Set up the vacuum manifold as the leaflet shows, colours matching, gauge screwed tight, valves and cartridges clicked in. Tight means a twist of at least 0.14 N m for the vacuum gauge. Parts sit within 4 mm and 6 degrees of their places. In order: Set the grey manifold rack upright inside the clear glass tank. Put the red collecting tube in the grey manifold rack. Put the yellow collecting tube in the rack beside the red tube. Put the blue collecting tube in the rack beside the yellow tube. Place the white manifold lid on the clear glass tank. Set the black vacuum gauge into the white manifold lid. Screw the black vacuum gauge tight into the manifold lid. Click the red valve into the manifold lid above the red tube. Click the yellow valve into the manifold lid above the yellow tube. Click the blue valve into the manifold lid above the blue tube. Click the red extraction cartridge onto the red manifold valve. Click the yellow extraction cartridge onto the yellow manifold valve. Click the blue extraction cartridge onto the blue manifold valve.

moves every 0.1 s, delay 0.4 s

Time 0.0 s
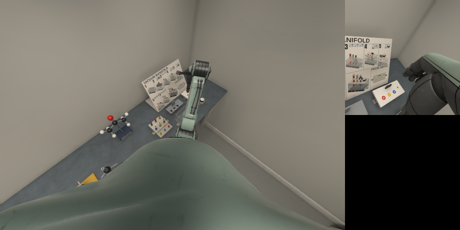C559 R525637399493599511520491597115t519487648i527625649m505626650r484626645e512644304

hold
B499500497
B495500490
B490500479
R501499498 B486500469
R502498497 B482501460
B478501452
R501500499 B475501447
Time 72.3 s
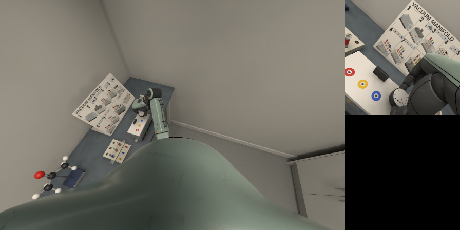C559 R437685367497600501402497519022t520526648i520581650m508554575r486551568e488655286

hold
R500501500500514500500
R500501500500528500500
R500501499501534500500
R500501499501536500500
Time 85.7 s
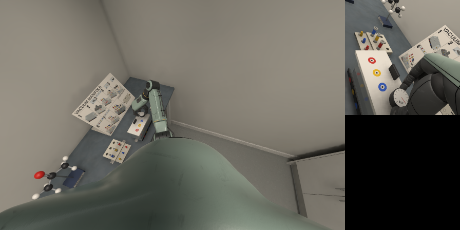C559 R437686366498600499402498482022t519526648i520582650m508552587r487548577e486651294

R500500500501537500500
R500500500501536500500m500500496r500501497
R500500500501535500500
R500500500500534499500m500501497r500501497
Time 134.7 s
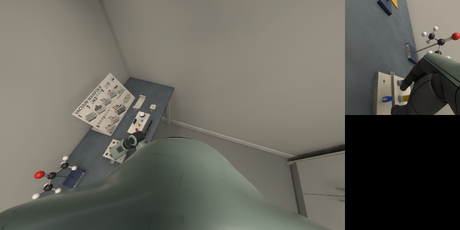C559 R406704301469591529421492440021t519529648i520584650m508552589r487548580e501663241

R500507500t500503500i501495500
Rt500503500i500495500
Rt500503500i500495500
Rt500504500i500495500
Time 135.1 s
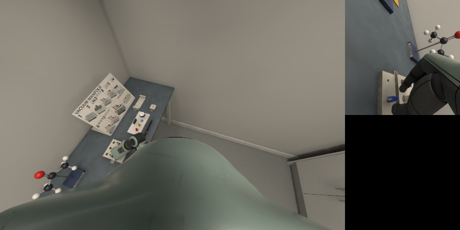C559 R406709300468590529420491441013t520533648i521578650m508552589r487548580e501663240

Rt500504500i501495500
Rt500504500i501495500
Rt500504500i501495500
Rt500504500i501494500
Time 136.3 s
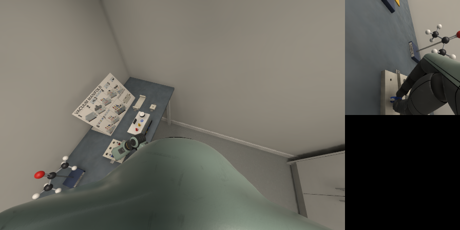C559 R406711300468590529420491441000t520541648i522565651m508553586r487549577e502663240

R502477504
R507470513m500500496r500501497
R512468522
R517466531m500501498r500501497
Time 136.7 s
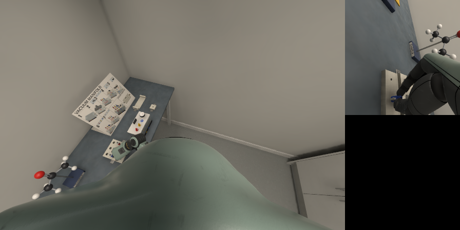C559 R406710300468590529420491441000t519542648i523566650m508553581r487549573e501663240

R520465538
R522467541
R524470542500501500500
R524472544
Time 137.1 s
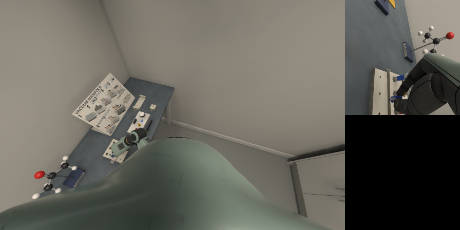C559 R410697307468590529420491440000t519542648i523566650m508553577r487550569e497664245

R525474545
R525478545
R524483544t503509498m500501499r500501500
R522490540
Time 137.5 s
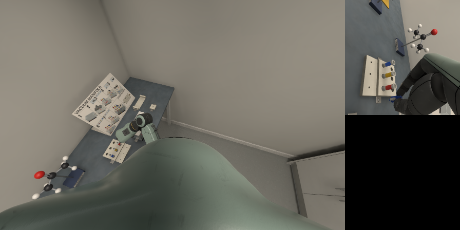C559 R420682325467590529420490441000t519542648i523566650m508554576r487551568e492663259

R519498535500501499500
R515507527
R511514519
R506519511
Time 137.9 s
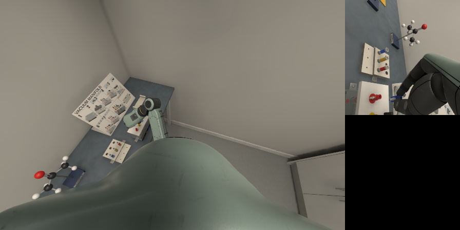C559 R431674344467590529420490441000t520542648i523566650m508554576r487551568e490659275

R503520505
R501513501
hold
R500500500500500500500
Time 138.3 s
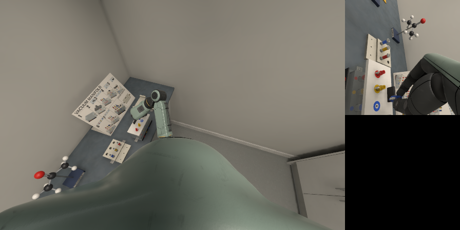C559 R437678355468590529420490441000t521542648i523566650m508555576r487552568e491657281

R500500500
hold
R501501499501498500500
R502502499502496501500
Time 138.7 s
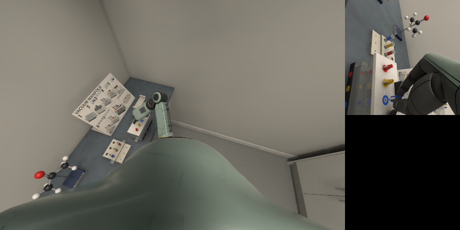C559 R437682355468590529419490442000t521542648i523566650m508555576r487552568e491658280

R501503499502497501500
R500503500501498500500
R500504500501499500500
R500505500
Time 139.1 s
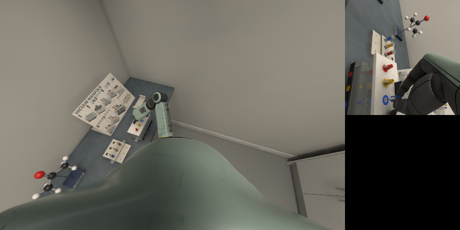C559 R437682355467590529421491440000t521542648i523566650m508555576r487552568e491658280

R500506500
R500505500
hold
hold
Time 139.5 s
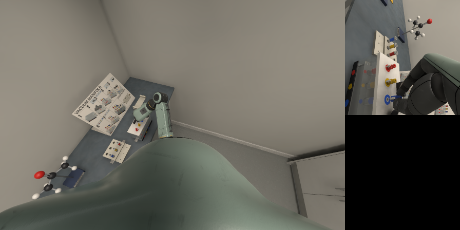C559 R438684355466589530422491438000t521542648i523566650m508555576r487552568e491658279

hold
R500504500
R500506500500501500500
R500507500
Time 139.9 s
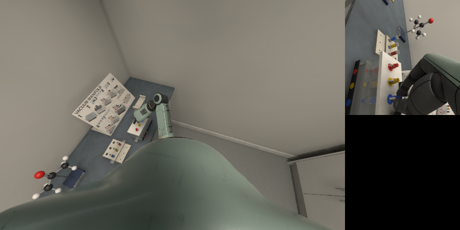C559 R437686355466589530422491437000t521542648i523566650m508555576r487552568e491658279

R500508501
R500506501
hold
hold
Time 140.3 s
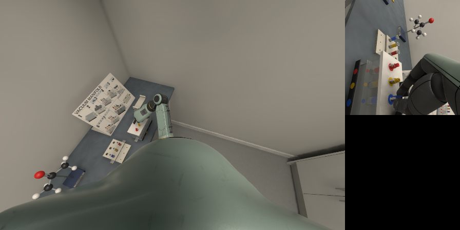C559 R437687355466589531422491438000t520542648i523566650m508555576r487552568e491658279

R499504501t502506499i501492498
R499503501t500502499i500497499
Rt500499500i500501500
hold
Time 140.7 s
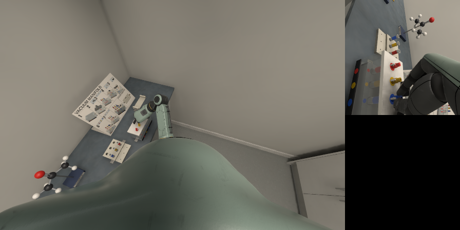C559 R437687356466589531422491438000t520542648i523566650m508555576r487552568e491658279

Ri500501500
R500501500t501499500i500501500
R500494500t501497500i500503500
R500487500t501492500i499509499m500498503r500499503
R499483501t500489500i498512499m500500505r500497507
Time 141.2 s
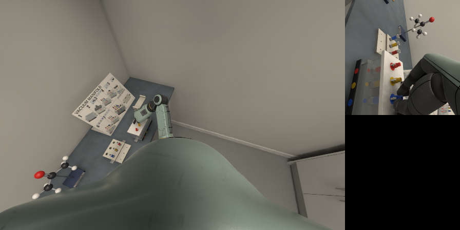C559 R437688355466589531422491438002t519541648i522568650m508555576r487552568e491658278

R500483500t500491500i498511500m500500506r500497508
R500489500m500500504r500499507
Rt499499501m500497506r500500505
Rm499498505
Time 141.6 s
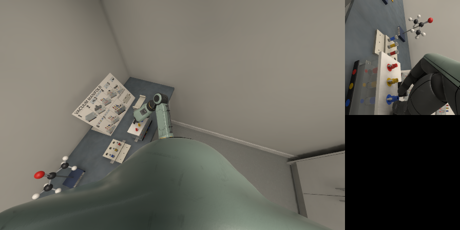C559 R437683355466589531422491438013t520533648i521577649m508553578r487550571e491658279

Rt500501500m499500506
Rm500501502r500500501
Rt500496501i500506502m500500506
Rt500483503i500520503m499503524
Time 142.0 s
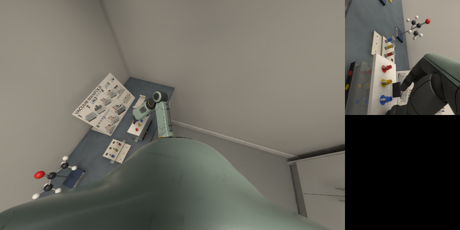C559 R437680355466589531422491438020t519528649i520583650m508551586r487549579e491657280

Rt500469501i507532501m498527550
Rt500466498i507529498m499564553
Rt500476496i508520496m501561531
Ri505510497m502542508
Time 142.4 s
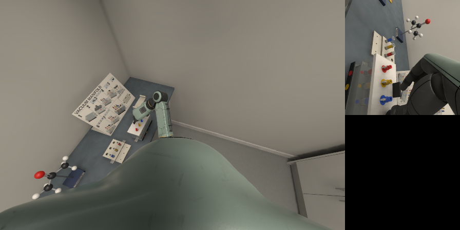C559 R437680355466589531422491438031t519522650i520593652m508551598r487549580e491657280

Rm502518500
hold
hold
Rm500501500
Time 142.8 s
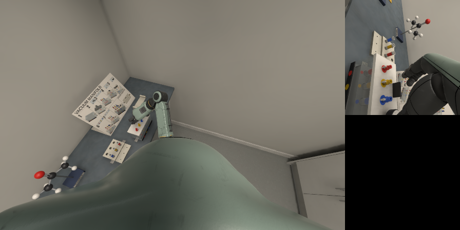C559 R437680355466589531422491438112t519489648i529622650m507617650r487549580e491657280

hold
R499499499499501500500t500506502i501500500m500499500
R492496492498505499500t500510502i500497500m500495500
R482493483497510497500t500512501i500494500m500492500
R471493474494517495500t500511500i500493499m500490500
R463494466491522495500t500508499m500490500
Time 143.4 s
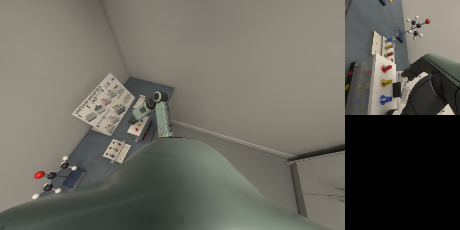C559 R437680355466589531422491438115t519488647i530621650m508625650r487549580e491657280

R461497464490524495500t500508500i500495499m500490500
R461500465490525496500t500509500i500493500m500489500
R462504465489525498500t500510500i500491500m500489500
R463507465489525499500t500509500i500490500m500489500
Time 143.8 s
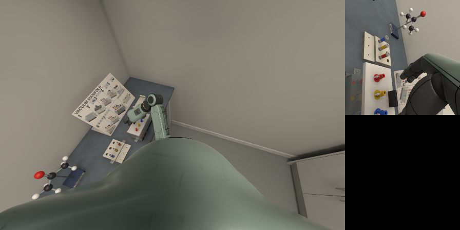C559 R428678347477593529411492456092t519502649i530612651m508615650r487549580e488660271

R464512467489524500500t500509500i500491500m500490500
R467517471490522501500t500509500i500490500m500490500
R474523476491521501500t500508500i500490500m500494500
R482527483491519502500t500502500i500494500m500494500
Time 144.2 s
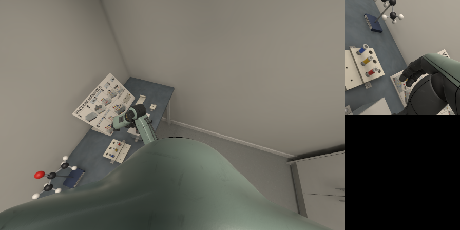C559 R412679331493598519400494493069t519513649i530603650m508601650r487549580e487662260

R489528489493515503500t500503500i500494500m500495500
R494527495496510502500t500501499i500497499m500498499
R498521498498505501500t501506499i500495499m500497499r500500498
R500510499499502501500t500502500i500499500m500499500r500499500
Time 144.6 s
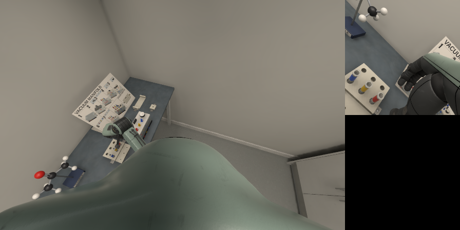C559 R399687318497600506404495528047t519524649i530590651m508590650r487549580e488663254

Rt500502500i500498500m500498500r500499500
Rt500499500i500501500m500501500r500500501
Rt500499500m500501500
R500504501t500502500i500497500m500497500
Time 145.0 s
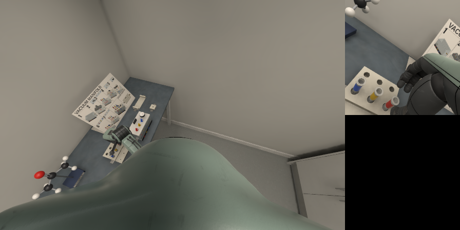C559 R397697316495600501409496540039t520527648i530584650m508585649r487549579e490663252

R500511501t500504500i500496500
R500516500t500504500i500496500m500496500
R500516500t500504500i500496500m500496500
R500511500t500503500i500496500m500496500
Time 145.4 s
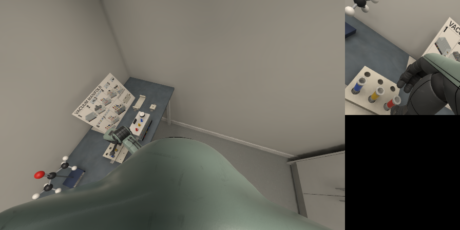C559 R396697316495600501409495540038t520527648i530584650m508585649r487548580e491663252

R501505500t500503500i500496500m500496500
Rt500503500i500495500m500496500
Rt500503500i500495500m500496500
Rt499504500i500495500m500496500
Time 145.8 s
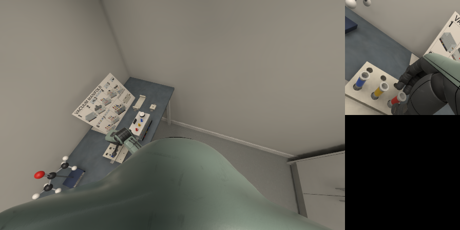C559 R396704316495600501409495540027t520533648i530578650m508579649r487548580e491663251

Rt499504500i500495500m500496500
Rt500504500i500495500m500496500
Rt500504500i500495500m500496500
Rt500504500i500495500m500496500
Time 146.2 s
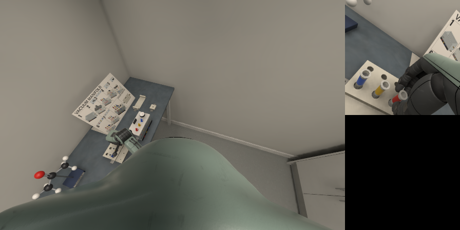C559 R397704316495600501409495540018t520536648i530572650m508574650r487548580e492663251

Rt500499500i500499500m500496500
Rm500495500
R500500500500500499500t500501500i500498500m500501500
Rt501511497i499494498m500498498r500500499
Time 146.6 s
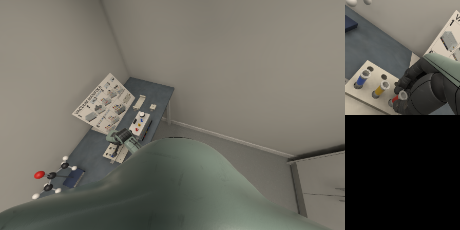C559 R397704316495600501409495540009t519540649i531567650m508569650r487548580e492663251

Rt502518495i499491497m499495497r500500496
Rt502517495m499493497
Ri498492497r500500496
Rr500500497
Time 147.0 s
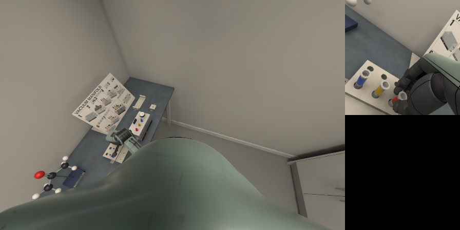C559 R397704316496600501409496540008t519540649i531566650m508568650r487548580e491663251

Rr500500497
Rt502515495i498491496r500501497
hold
Ri498491497r500501497
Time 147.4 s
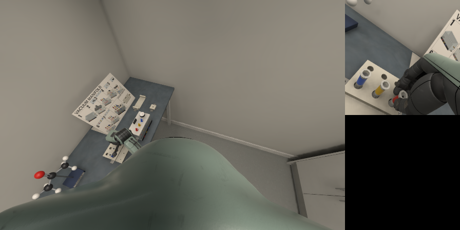C559 R397704316496600501409496540005t519542648i531565650m507567649r487548574e491663251

hold
R500493500r500501497
R500482500
R503472502
